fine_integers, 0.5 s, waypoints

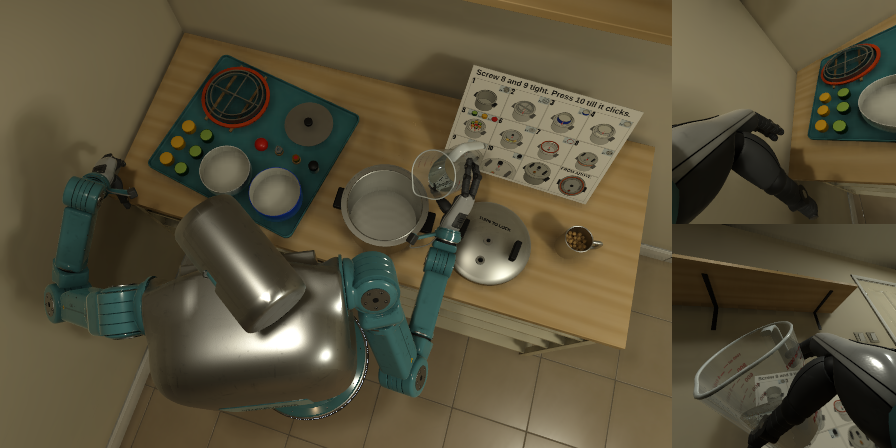R 335 -478 210, 99 1 -12, 10 -67 74, 96, tips 15 -17 121, 20 108 123, 4 100 126. L 418 350 202, 0 1 -100, -99 -17 0, 96, tips 15 12 123, 21 -106 124, 4 -106 125. Base. Camera -137 -198 1395, 30 1 -95, -11 -99 -5
33533,-47784,21044,18411,8360,16397,9600,1500,-1738,12100,2043,10791,12325,352,9979,12625,41800,34958,20224,-23987,20174,126,9600,1518,1197,12310,2120,-10565,12425,408,-10618,12530,0,0,0

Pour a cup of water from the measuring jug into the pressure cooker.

32887,-46306,23444,16251,9130,15869,9138,1606,2062,12500,2043,7591,12925,453,8078,12426,41717,34974,20158,-23962,20302,57,9600,1518,1197,12310,2120,-10565,12425,408,-10618,12530,19,33,0
